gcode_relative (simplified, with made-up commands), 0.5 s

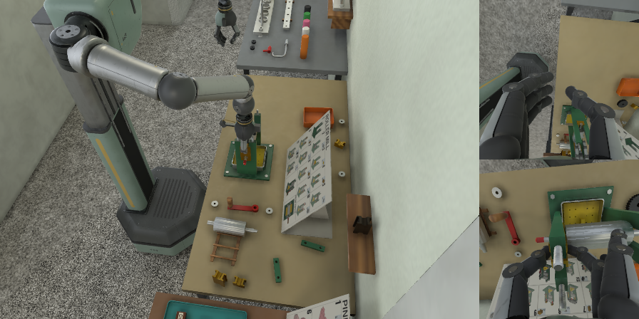R 543 -137 186, 0 2 -100, 0 100 2, 19, tips 0 -20 144, 23 86 142, 0 17 146, -23 77 145. L 391 367 323, 0 -1 -100, 100 0 0, 20, tips 0 20 145, 23 -18 147, 0 -18 147, -23 -18 147. Base. Camera 710 -1050 1277, -13 61 -78, 99 15 -5

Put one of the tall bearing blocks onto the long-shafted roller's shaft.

T1 G91 G1 X0.0 Y0.0 Z0.0 A0.0 B0.0 C0.0 S26.9
T1 M100 (thumb) 0.0 -15.3 3.2
T1 M100 (index) 0.0 2.0 -1.1
T1 M100 (middle) 0.0 21.7 5.8
T1 M100 (ring) 0.0 4.9 -1.9
T2 G91 G1 X0.0 Y0.0 Z0.0 A0.0 B0.0 C0.0 S19.9
